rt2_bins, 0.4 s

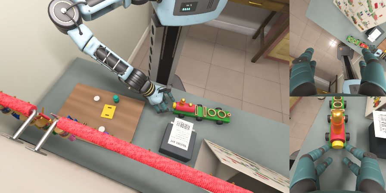R 397 -166 816, 27 63 -73, 92 -39 1, 36, tips 19 -27 131, 19 26 131, -19 21 130, -19 -22 130. L 539 206 1261, 0 0 -100, 0 -100 0, 112, tips 19 66 131, 19 -66 131, -19 -66 131, -19 66 131. Base. Camera 694 -369 1463, -49 14 -86, 23 97 3

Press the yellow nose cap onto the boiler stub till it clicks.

0 127 124 175 77 103 182 18 128 105 128 128 152 128 128 153 129 128 102 128 128 128 128 128 128 128 0 128 128 128 128 128 128 128 128 128 128 128 128 128 128 128
